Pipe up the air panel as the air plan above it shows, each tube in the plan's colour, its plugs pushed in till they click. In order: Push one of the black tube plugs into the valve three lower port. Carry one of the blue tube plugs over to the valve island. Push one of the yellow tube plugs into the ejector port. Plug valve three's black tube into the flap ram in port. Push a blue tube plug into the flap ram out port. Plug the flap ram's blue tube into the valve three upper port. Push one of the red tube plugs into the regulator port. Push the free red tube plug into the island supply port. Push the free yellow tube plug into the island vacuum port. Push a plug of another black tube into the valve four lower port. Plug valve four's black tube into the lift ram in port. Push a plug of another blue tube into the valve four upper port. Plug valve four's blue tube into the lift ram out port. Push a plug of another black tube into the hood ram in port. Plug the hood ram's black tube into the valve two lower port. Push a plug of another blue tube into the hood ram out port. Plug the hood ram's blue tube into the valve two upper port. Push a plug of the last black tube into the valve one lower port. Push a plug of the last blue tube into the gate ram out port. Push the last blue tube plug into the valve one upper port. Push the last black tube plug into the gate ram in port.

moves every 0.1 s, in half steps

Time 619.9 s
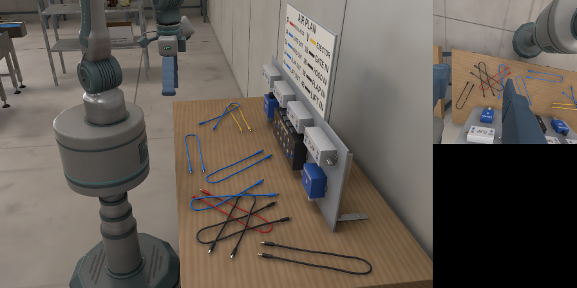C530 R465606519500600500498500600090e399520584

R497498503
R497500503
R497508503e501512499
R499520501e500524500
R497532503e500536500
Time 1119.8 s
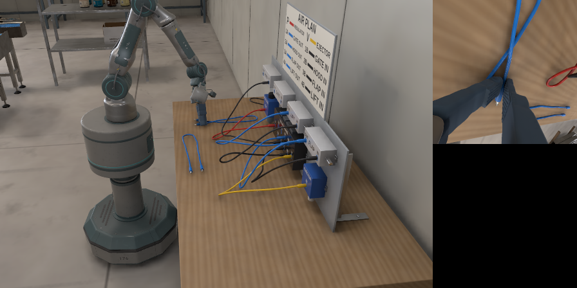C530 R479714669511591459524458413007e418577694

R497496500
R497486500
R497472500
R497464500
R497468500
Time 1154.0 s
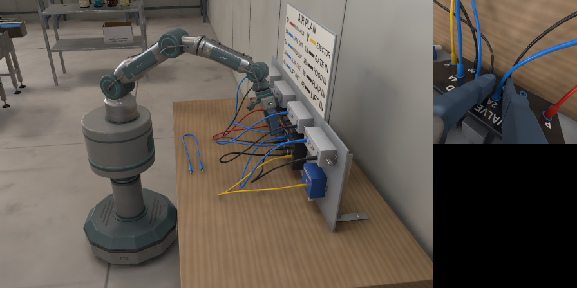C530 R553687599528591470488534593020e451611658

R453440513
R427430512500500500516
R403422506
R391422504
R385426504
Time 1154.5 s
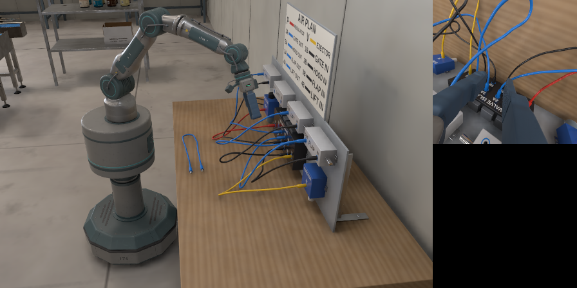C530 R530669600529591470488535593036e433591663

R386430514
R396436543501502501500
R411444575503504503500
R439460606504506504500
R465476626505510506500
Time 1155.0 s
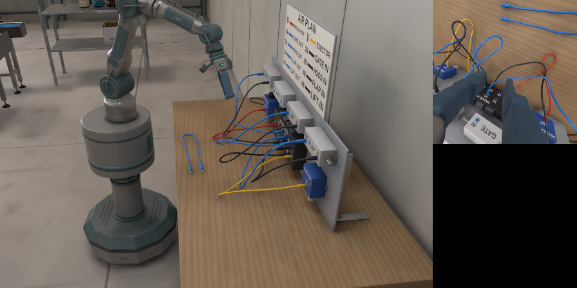C530 R508655618527592471491533594036e409575677

R487488635508516509500
R500496637512520511500
R507500639514520509500
R507500639514518509500
R505498640514518509500
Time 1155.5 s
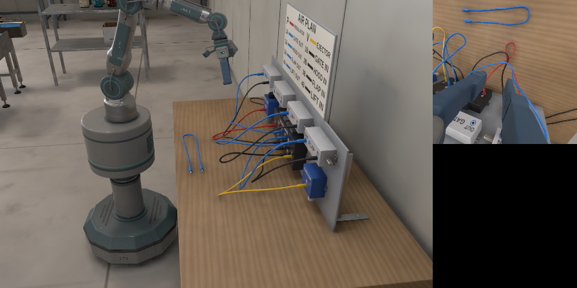C530 R508654654515596476505524597036e406573687

R505500640514520506500
R507498642514520506500
R507498642514518506500
R508500641515518505500
R508500641515518505500
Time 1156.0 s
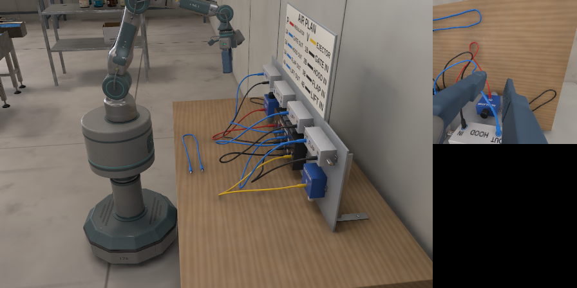C530 R509654691506599485521513597036e411574695

R508500641515518505500
R510504639515518505500
R517510638515518505500
R528522633517516504500
R545542618513512502500
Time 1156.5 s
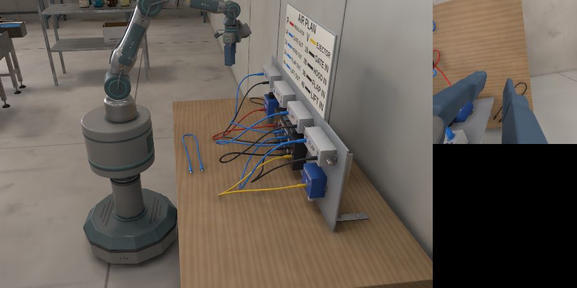C530 R514658727501600496536503593036e421579705

R561560601510510502500
R575580575
R584592548504502499500
R587598524
R584598513
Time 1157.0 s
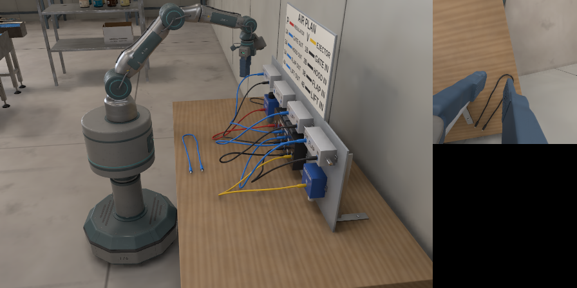C530 R535681742499600499539501592036e443596714

R575594508
R563586508
R547574504
R531564502
R517546501
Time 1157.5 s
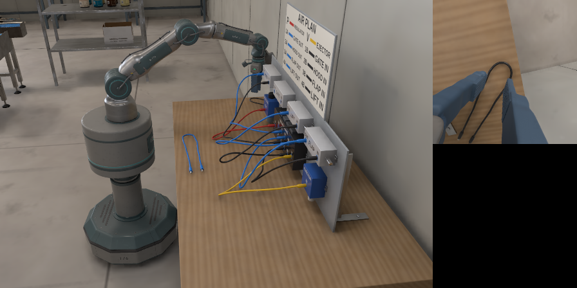C530 R549701743500600500539500592036e459615717

R506530500
R501514499
R499506499
hold
hold
hold
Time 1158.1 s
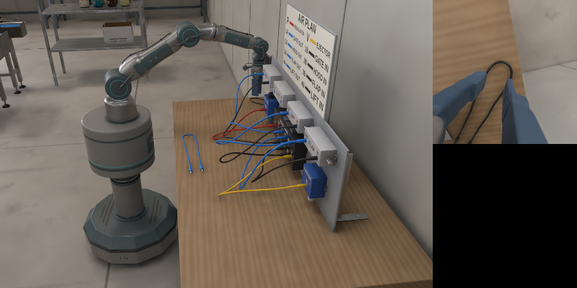C530 R549705744500600500539500592036e460617718

hold
R497498497
R497498494
hold
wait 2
R496506487500500500475
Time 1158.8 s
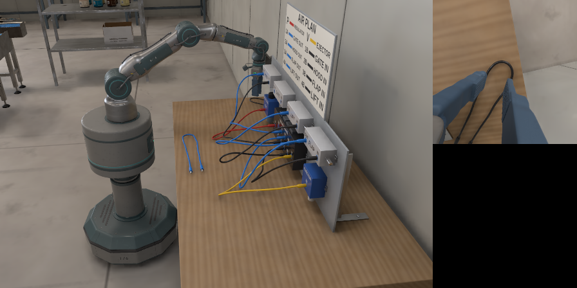C530 R549705743500600500539500592036e460617717

R496518474
R495528467
R496532471
R497534481
R493530493
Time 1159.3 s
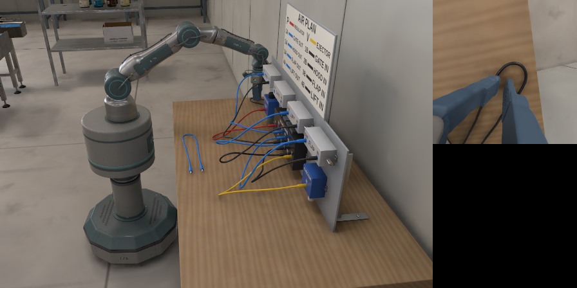C530 R549713737500600500539500592011e461617715

R478516496
R458506495
R434508495
R418508493
R411508494
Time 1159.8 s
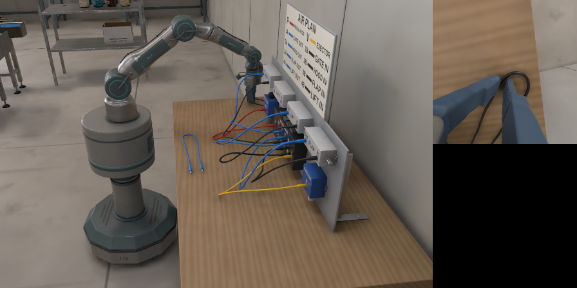C530 R539714735501600500540499592011e454607714

R410508492
R410508492
R410508492
R411508491500498503500
R411508488500494503500
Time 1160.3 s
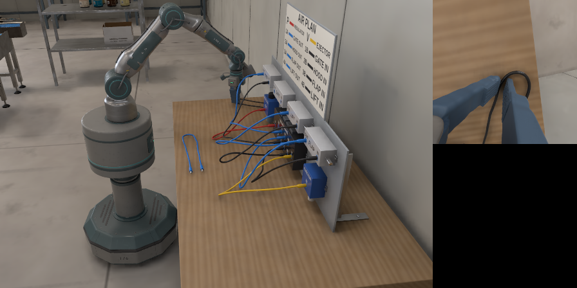C530 R518714734502600501539499592011e442594712

R410508484498486504500
R411508478497478503500
R414508470499470501500
R417508462499466501500
R422508455498464504500
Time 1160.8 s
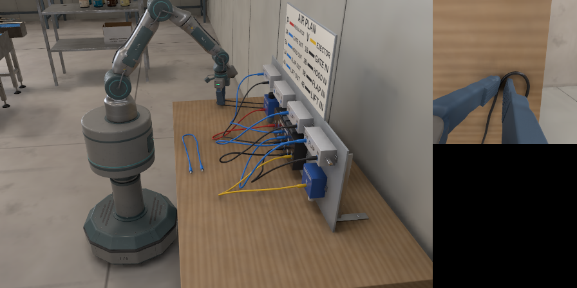C530 R499714728502600501519499598011e430584709

R425508449498462504500
R428508444500462503500
R431506438500462500500
R437506433499462501500
R447506429499462501500
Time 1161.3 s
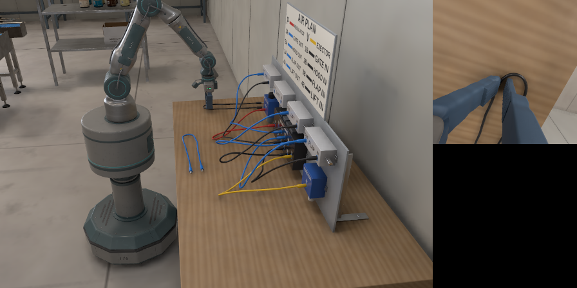C530 R483714715500600501485499599011e420578702

R459506424499462501500
R467506419497462500500
R475506418496462501500
R480506415496462501500
R488506414496464501500
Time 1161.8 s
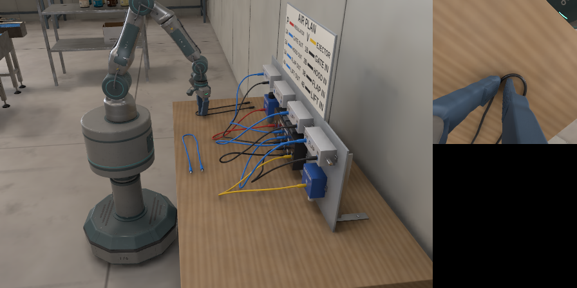C530 R476714697500600501455499589011e416576695

R501498499500500500500
hold
hold
hold
hold
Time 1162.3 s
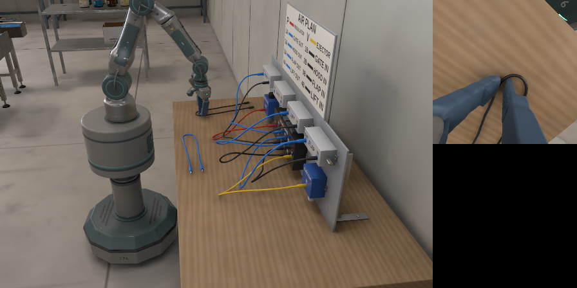C530 R476714697500600501455499590011e416576695

R499480501499500499533
R499458501
R497430500501500499500
R497408500503500500500
R500386503506500503500
